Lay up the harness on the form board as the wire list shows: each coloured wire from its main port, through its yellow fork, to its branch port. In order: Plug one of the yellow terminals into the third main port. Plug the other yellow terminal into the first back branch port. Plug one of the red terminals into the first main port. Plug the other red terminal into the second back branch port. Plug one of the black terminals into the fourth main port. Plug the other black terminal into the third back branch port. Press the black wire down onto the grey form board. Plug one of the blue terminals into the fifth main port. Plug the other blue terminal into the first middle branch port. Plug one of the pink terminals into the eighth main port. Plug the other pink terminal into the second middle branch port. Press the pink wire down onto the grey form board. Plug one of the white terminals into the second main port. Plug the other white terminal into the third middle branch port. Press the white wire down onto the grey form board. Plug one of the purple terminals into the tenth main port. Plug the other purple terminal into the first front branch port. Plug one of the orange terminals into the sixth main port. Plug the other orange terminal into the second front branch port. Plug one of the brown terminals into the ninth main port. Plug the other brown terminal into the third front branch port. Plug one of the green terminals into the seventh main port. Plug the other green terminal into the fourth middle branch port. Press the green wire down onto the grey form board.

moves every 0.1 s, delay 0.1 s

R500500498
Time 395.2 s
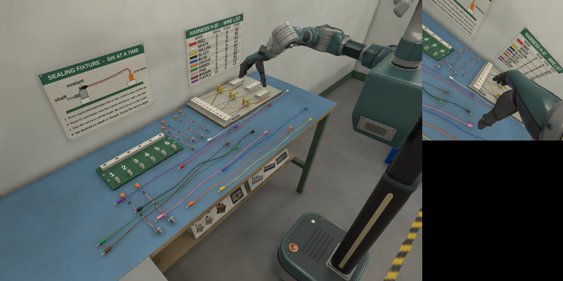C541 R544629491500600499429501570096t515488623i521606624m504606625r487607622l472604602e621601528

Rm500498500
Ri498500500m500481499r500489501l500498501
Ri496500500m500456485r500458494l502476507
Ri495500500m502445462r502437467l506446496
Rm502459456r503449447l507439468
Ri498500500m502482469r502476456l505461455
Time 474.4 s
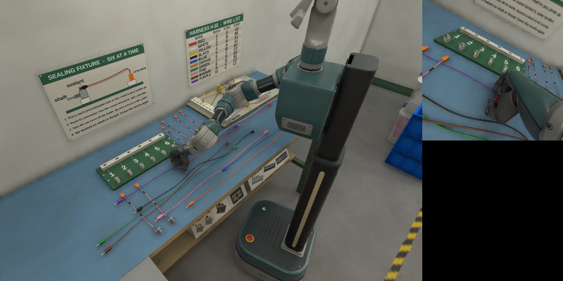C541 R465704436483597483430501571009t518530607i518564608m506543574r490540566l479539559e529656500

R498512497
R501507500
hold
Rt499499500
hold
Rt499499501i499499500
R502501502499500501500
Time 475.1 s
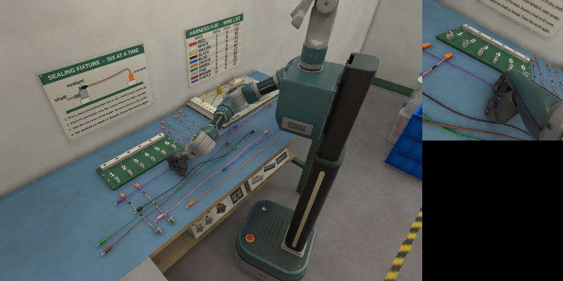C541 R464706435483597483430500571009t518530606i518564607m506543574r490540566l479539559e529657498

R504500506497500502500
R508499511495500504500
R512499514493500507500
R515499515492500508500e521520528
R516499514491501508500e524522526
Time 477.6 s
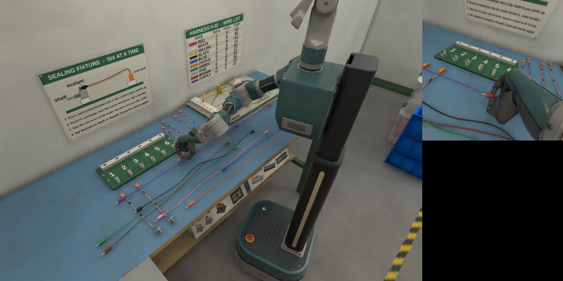C541 R471690447471591471428499569000t517535606i519555609m507543564r490541557l479541552e537659518

R506458544510490497500t502513493i502487491m500501498r499501499l500501499e502469540
R507457546510489496500t502515492i502485490r500502499e506467541
R508459547511489496500t502517490i502483488m500501499e509466540
R507461549511489496500t503519488i504481486m500501500e514465541
R508467552512488496500t503516491i504484489m500501499e521468542
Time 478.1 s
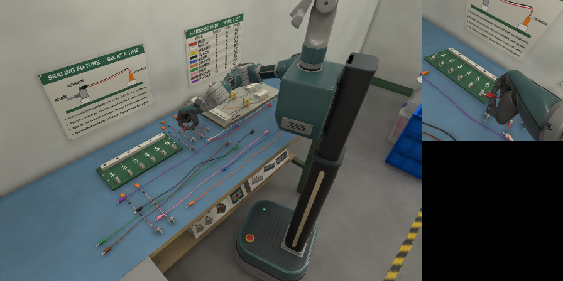C541 R475670471481597483416493554000t517535606i519555609m507545562r490543556l478542551e541642539

R508472555512487496500t502511494i502488492l500501499e527470541
R509480557513487496500e533474540
R508486558513487496500m500500501e537477537
R509493559513486496500t502513493i501487491l500500501
R509498560514486496500t502511494i500488492
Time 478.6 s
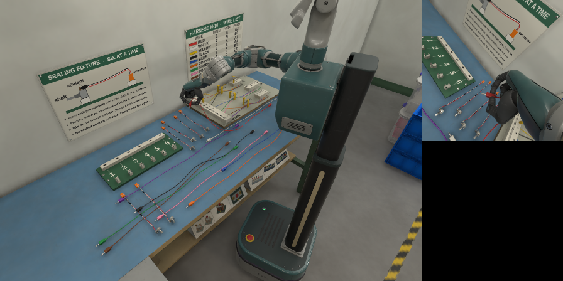C541 R480660501491600500405491531000t517535606i521555609m507545562r490543555l478542550e558629558

R509502561514486496500t502514493i501486491
R509504561514486496500t503516491i503484489
R509506561514486495500t503519489i503482487
R509506560514487496500t504521487i505480485e540490515
R509505560514487496500t504523485i505479483e537489512
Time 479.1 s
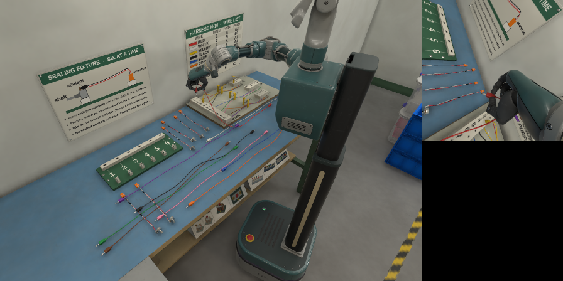C541 R485662533496598522400495506000t517535606i519555609m507545563r490543556l478542551e579625568

R509504559513487496500i505478482
R509504552512488496500
R507503542510490497500
R504501524506494498500
Rt504521486i505479484
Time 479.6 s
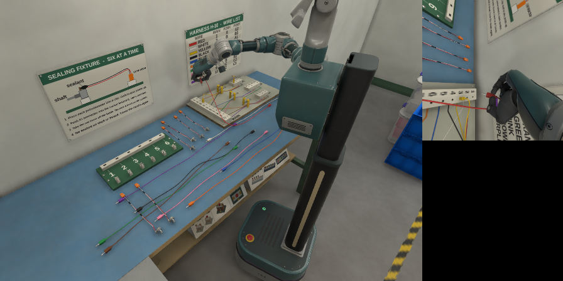C541 R490664558497593538401502487000t517536606i519555609m507545563r490543556l478542551e592622571

Rt503517490i504483488m500500499l501500499
Rt503513493i503487491m500500498r500501499l500500499
Rt502511495i502489493m500500499
hold
Ri502489493m500500501l501500500
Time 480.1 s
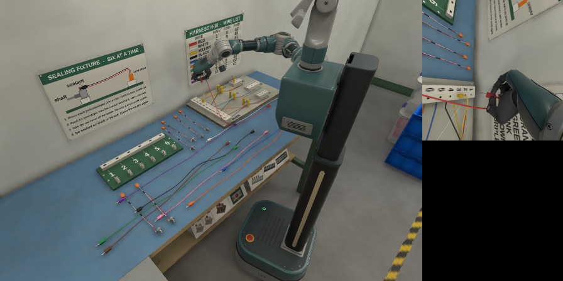C541 R489664558497593538401502487000t517536606i522554609m507545561r490544555l477542550e592622571

R501500498
Rt503511494r500499501
hold
hold
hold
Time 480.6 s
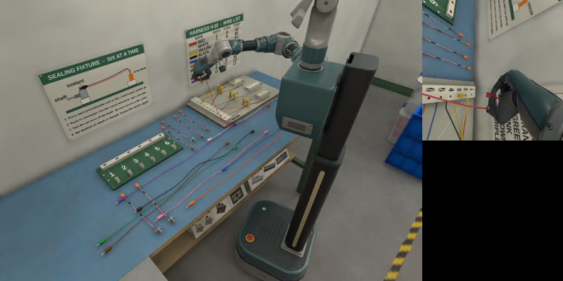C541 R490664558497593538401502487000t518535606i519555609m507545562r490543556l478542550e592622571

hold
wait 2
R498505500507494505500
R495511503514488509500
R495516504518485512500t501513493i502488493l500499501
R494515505518485512500t502515491i503486491
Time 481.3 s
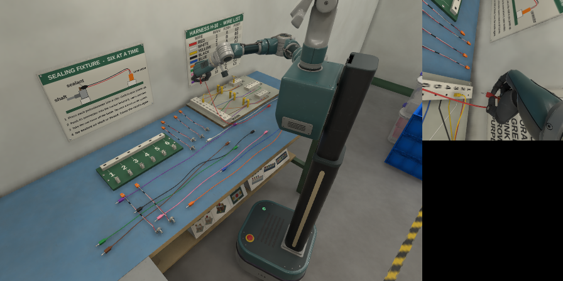C541 R487667560482585550404496474000t518535606i519555609m507545562r490543556l478542550e595625571

R495515504517485512500t502517490i503484489
R495514504517485512500t503519488i503482487
R495515504517485512500t502517490i503483488
R495515505518485512500t502513493i503486491r499501499l500501499
R495515505518485512500t502512494i502488492
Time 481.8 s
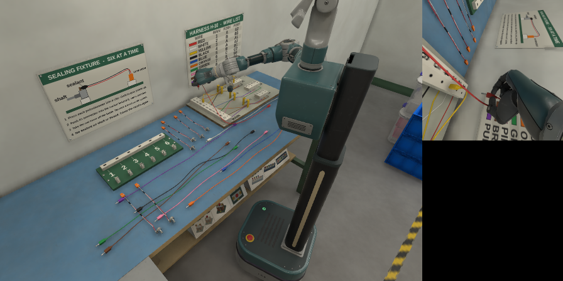C541 R483674563452561564416490447000t516535606i519555609m507545562r490543556l478542551e602632570

R496515504516486511500t503514492i503486490l501500500
R497510502510491507500t502514493i502486491
Rt502512494i501488492
R499498499501499501500
hold
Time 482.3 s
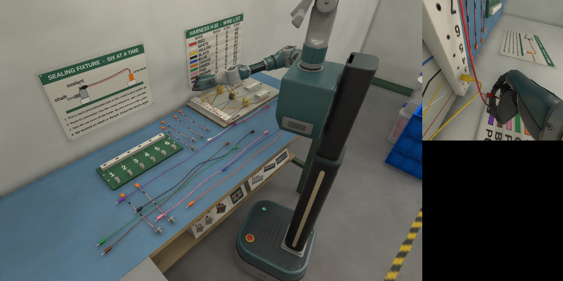C541 R481678565438545564425491435000t517535607i519555609m507545562r489544555l478542550e605637569

hold
hold
hold
hold
hold
R500509499500501501500e500507498
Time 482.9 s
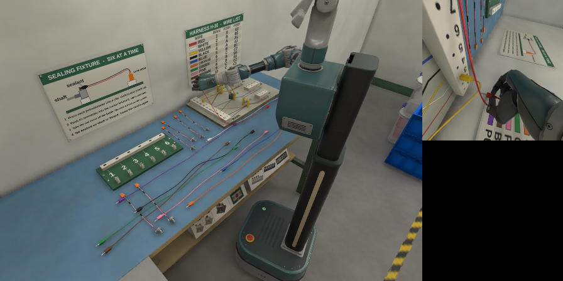C541 R481678565438545564425490435000t517535606i519555609m507545562r489544555l478542550e606637569

R500519499500501502500e500516495
R500525499500501502500t502513493i503487492e500522493
R499523500500501502500t502512494i503488493e501522492
R499517499500501502500e500517493
R500511499
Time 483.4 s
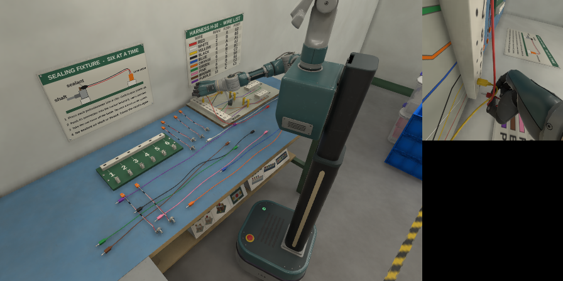C541 R481688565438543565424488436000t517535606i519555609m507545562r489544555l478542550e605646566

R501505498
R501502499
Rt502514492i503486491
Rt502512494i502488493
hold
